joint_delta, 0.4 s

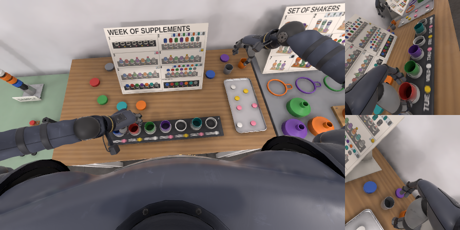R joints 47 65 -60 88 75 -43 -2, 574 -377 135, 0 0 -100, 93 36 0, 59, tips 15 10 125, 24 83 125, 6 84 126, -10 40 66, -21 39 59. L joints 38 65 -90 131 18 -38 36, 305 150 56, 0 0 -100, -61 79 0, 47, tips 15 -14 125, 24 -76 126, 6 -77 125, -10 -42 56, -22 -42 51. Torso joints 810. Base. Head -6 69. Camera 106 -6 675, 36 -4 -93, -10 -100 0

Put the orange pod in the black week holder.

R524443486342457528566501t500500500i500500500m500500500r500500500l500500499 L572552527556613468473511t500505500i500492500m500493500r500501507l501502506 B500500500 E500500
